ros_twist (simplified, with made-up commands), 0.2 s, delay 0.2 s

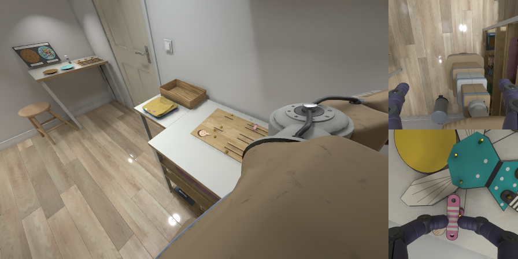R -142 -702 47, 0 0 -100, -42 91 -1, 11, tips 0 -14 130, 0 13 131. L 384 142 410, 0 0 -100, 0 -100 0, 126, tips 0 75 146, 0 -74 147. Base. Head -50 45. Camera 69 -66 584, 45 -54 -71, -77 -64 0

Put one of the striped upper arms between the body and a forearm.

right_twist: {linear: {x: -0.012, y: 0.002, z: -0.007}, angular: {x: 0.01, y: -0.01, z: 0.02}}
right_gripper: {position: 0.000}
right_thumb: {thumb_x: 0.000, thumb_y: 0.000, thumb_z: 0.000}
right_index: {index_x: 0.000, index_y: 0.000, index_z: 0.000}
left_twist: {linear: {x: 0.000, y: 0.000, z: 0.000}, angular: {x: 0.00, y: 0.00, z: 0.00}}
left_gripper: {position: 0.126}
left_thumb: {thumb_x: 0.000, thumb_y: 0.000, thumb_z: 0.000}
left_index: {index_x: 0.000, index_y: 0.000, index_z: 0.000}
cmd_vel: {linear: {x: 0.000, y: 0.000}, angular: {z: 0.00}}
head: {pan: 0.00, tilt: 0.00}
